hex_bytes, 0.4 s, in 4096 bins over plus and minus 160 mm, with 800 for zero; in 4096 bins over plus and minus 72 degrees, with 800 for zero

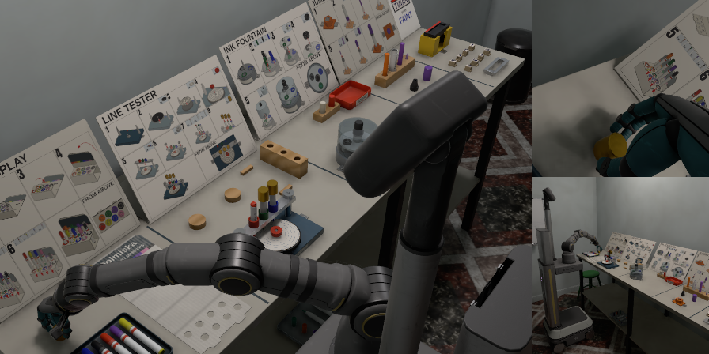R -441 1058 822, 0 100 0, -85 0 53, 30, tips 13 19 104, 20 61 106, 5 62 105. Base. Camera 1920, 0 62 78, 100 1 0

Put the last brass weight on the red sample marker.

7F87FE809800800800ACE7FF8347FF8007C18008017DC80E800800800
